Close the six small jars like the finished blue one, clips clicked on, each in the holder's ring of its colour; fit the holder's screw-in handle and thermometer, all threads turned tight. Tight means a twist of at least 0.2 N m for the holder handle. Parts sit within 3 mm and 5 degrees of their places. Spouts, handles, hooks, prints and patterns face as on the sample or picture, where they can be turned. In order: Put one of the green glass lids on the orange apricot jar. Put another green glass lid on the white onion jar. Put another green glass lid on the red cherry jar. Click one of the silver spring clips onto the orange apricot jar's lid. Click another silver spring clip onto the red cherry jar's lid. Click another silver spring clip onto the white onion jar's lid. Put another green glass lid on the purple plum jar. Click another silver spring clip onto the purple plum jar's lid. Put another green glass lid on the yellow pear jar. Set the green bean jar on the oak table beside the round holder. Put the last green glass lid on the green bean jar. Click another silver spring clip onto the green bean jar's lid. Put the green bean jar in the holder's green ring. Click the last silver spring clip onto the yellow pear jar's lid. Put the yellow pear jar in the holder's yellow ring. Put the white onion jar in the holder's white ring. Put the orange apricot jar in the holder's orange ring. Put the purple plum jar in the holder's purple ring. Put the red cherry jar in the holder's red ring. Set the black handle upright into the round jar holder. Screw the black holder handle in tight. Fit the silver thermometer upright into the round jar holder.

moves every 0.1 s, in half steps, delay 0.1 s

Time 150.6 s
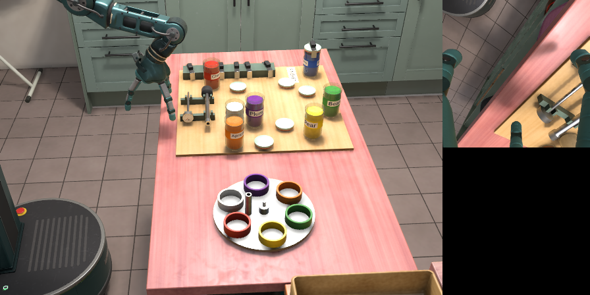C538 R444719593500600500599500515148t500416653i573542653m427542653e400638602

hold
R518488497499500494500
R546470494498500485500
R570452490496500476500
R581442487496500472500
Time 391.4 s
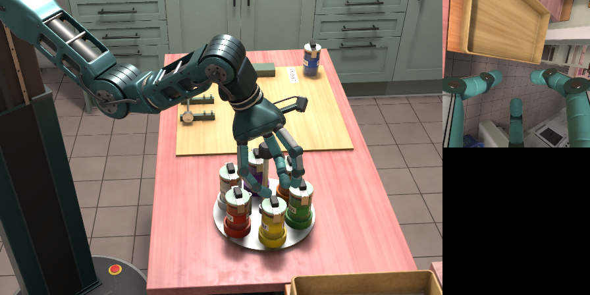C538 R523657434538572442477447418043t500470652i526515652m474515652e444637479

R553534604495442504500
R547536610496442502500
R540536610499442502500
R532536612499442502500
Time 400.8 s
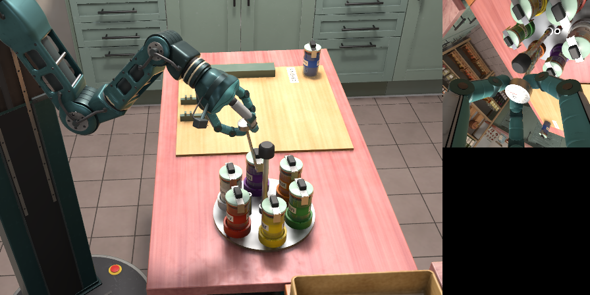C538 R508669489559580506451530581020t500482650i516509650m484509650e416667507

R497548501i495495497m503496498
R500524500i496496497m502496498
Rt500503499i496496498m502497499
R500500500i496496498m502497499
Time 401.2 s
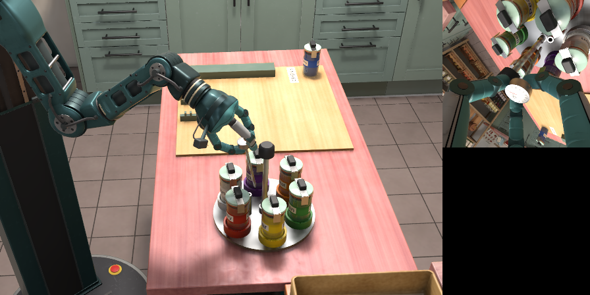C538 R508678489559580506450530581021t500482650i517510650m484509651e409670508

Ri496495498m502497499
Ri496495498m502497499
Ri496495498m502497499
Ri496495498m502497499
R501498498i496495498m502497499
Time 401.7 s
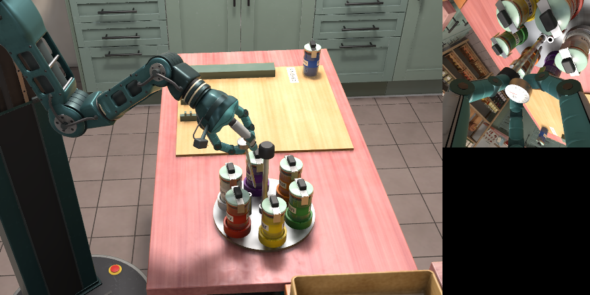C538 R508678489559580506451530581021t500482651i517510650m484509651e408670508

Ri496495498m502497499
Rt500502499i496495498m502498499
Ri496495497m502498498
Ri496495497
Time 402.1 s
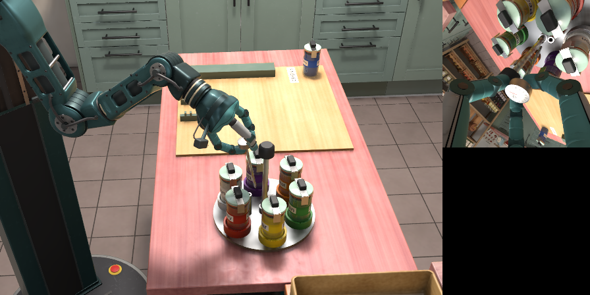C538 R508678488559580506451530581021t500481651i517510651m484509651e409670508

R500500500500496504500i496495498m502498499
R504500498497488512500i496495498
R508498495498482518500i496495498
R508500495498482518500i496495497
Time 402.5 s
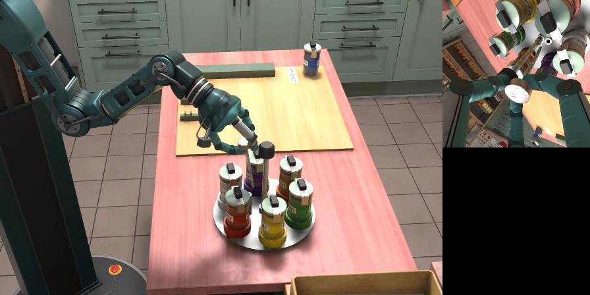C538 R508678488554584508444528578021t500481651i516509650m484509651e411669508

R508500495498484515500i496495497
R504500498499488513500i496495497
R503502499500492507500i496495498
R500510500t500503498i496495498
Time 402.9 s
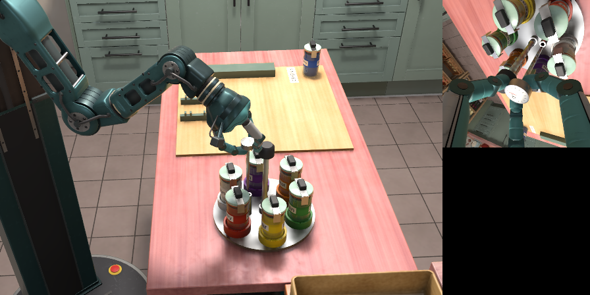C538 R510678488543589513433522571021t500481651i516509650m484509651e418666505

R498516499500500500500i496495498m502499499
R498520499i496495497
R500522500i496495497
R500524500i496495497
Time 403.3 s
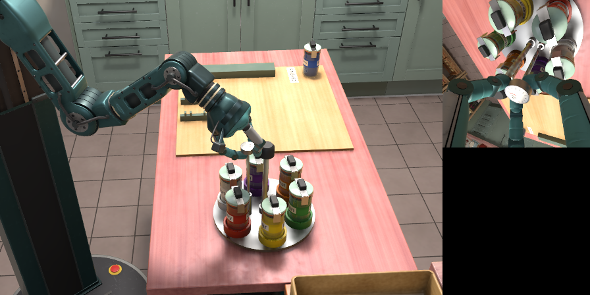C538 R509682488543589513433522571021t500481650i516509650m484509651e417667505

R500526500i496495498
R500528500i496495498m502500499
R500528500i496495498m502500499
R500528500i496494497m502500499
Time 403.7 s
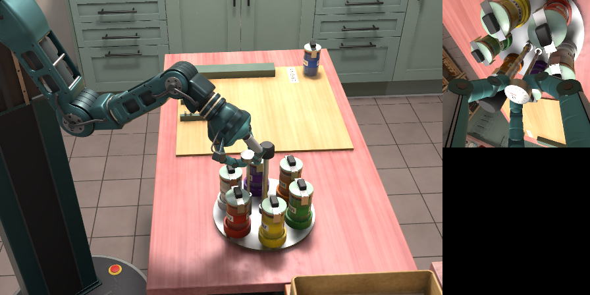C538 R510688488543589513433522571021t500481650i516509650m484509651e415668505

R499526502i496494497
R500524500i496494497
R498520499i496495498m502500500
R498516499i496495498m502500500
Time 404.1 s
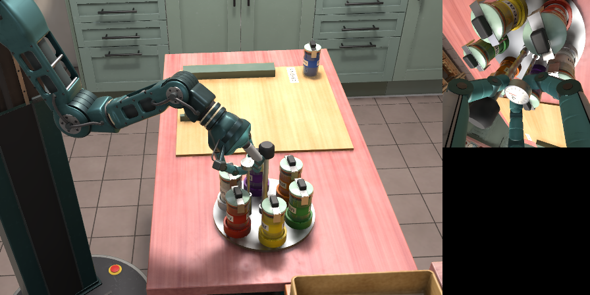C538 R510694488543589513433522571021t500481650i515509649m483510651e413668506

R500514500i497495498m503500499
R500512500i497496498m504499498
Ri498496498m504499498
Ri498496499m504499499
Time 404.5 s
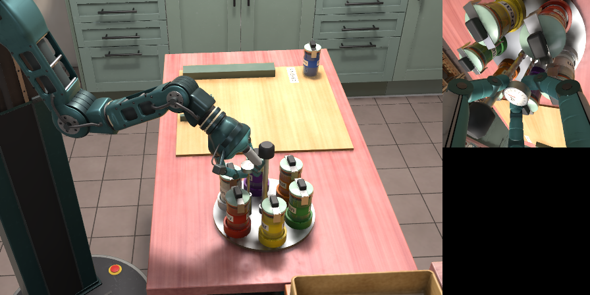C538 R510696488543589513433522571020t500481650i514508649m483510651e412669506

Ri498496499m504499499
Ri498496499m504499499
Ri498496499m504499498
Ri498496499m504499498
R501502498i499496499m504499498
Ri499496499m504499498
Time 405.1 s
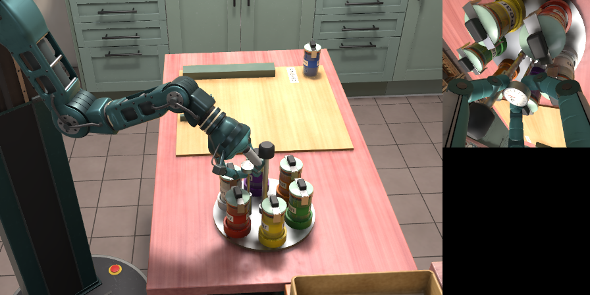C538 R510696488543589513433522571020t500481650i514508649m483510651e412669506

Ri499496499m504498498
Ri499496499
Ri499496499
Ri499496499m505498498
Rt500502500i499497500m504499499
Rt500501500i500499500m501500500
Rt500499500i501500500m499500500
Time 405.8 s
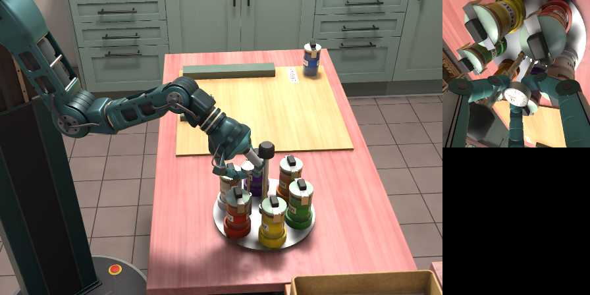C538 R510696488543589513433522571021t500481650i514508649m482510651e412669506

Rt500498500m499501500
Rt500498500i502501500m499501500
Rt500497500i502501500m498501500
Ri503502500m498501500
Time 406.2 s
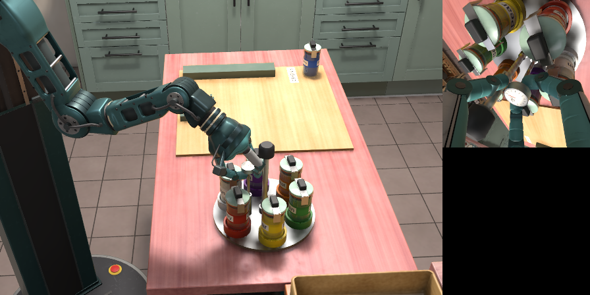C538 R510696488543589513433522571024t500479650i516509649m480511652e412669506

hold
hold
hold
hold
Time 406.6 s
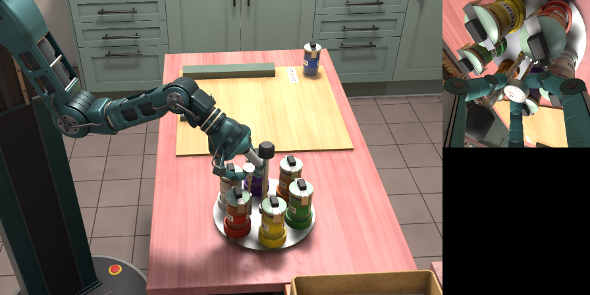C538 R510696488543589513433522571029t500477650i519511649m479512652e412669506

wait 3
R497494501i499499500
R486470496
R473444495
R453432504i499499499m500500499
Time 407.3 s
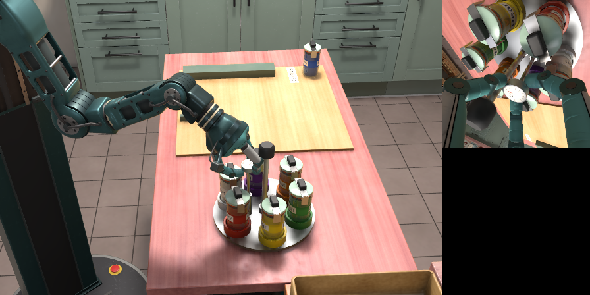C538 R508692487543589513433522571030t500477650i519511650m478512652e411669506

R436432516
R428440521t500499500i502501500m499500499
R430450522t500497501i504503502m498501501
R447464517t500496502i505503503m497502502
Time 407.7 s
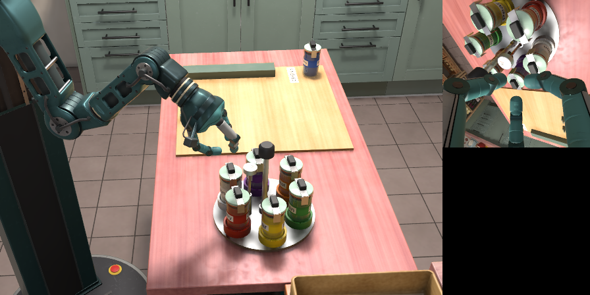C538 R494678490544589513433523571030t500476651i519511649m478513651e407670507

R468478510t500496501i505503502m498501501
R485490505t500497501i503502502
Ri502501501
hold
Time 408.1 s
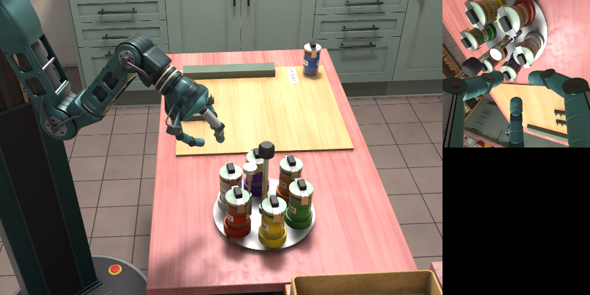C538 R488674492543589513433522571039t500472652i524514652m476514652e404671508

Rm499500500
hold
hold
hold
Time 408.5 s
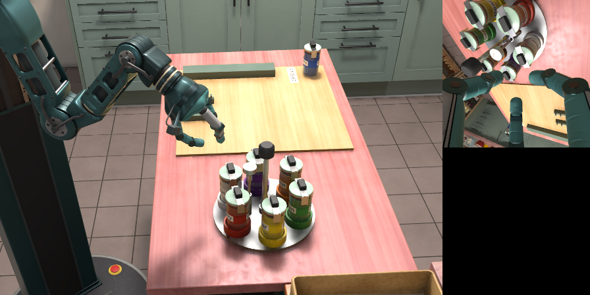C538 R488674492543589513433522571040t500471652i524514652m475514652e404671508

hold
hold
hold
hold
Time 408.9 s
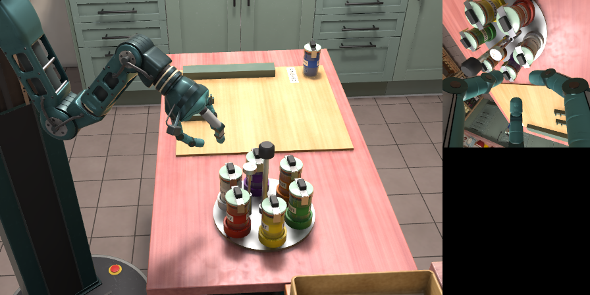C538 R488674492543589513433522571040t500471652i524514652m475514652e404671508

done
